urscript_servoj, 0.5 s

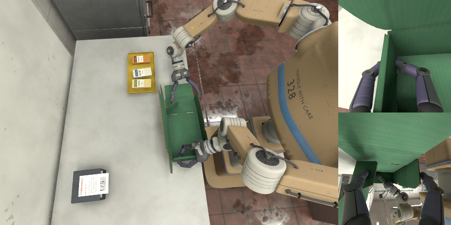R joints 85 35 -122 63 -22 60 -49, 433 -180 48, -20 80 -57, -97 -24 0, 120, tips 0 -70 146, 0 66 147. L joints 89 -13 -129 85 -76 -45 -69, 493 104 23, 76 17 -63, 10 -98 -15, 2, tips 0 8 142, 0 -11 145. Torso joints 552. Base. Camera 554 218 867, -4 -38 -93, -100 8 1
servoj([1.4852, 0.6032, -2.1330, 1.1008, -0.3921, 1.0501, -0.8477]) # right
rq_move(12) # right
set_thumb([0.000, -0.070, 0.146]) # right
set_index([0.000, 0.066, 0.147]) # right
servoj([1.5492, -0.2208, -2.2463, 1.4904, -1.3280, -0.7939, -1.2077]) # left
rq_move(250) # left
set_thumb([0.000, 0.008, 0.142]) # left
set_index([0.000, -0.011, 0.145]) # left
set_torso([0.552])
set_base([0.000, 0.000, 0.0000])

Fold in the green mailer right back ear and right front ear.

servoj([1.4760, 0.5574, -2.1365, 1.0197, -0.3871, 1.0940, -0.8412]) # right
rq_move(244) # right
set_thumb([0.000, -0.018, 0.142]) # right
set_index([0.000, 0.000, 0.135]) # right
servoj([1.5333, -0.2206, -2.2611, 1.4864, -1.3061, -0.8097, -1.2092]) # left
rq_move(255) # left
set_thumb([0.000, -0.012, 0.130]) # left
set_index([0.000, 0.029, 0.118]) # left
set_base([0.000, 0.000, -0.0001])
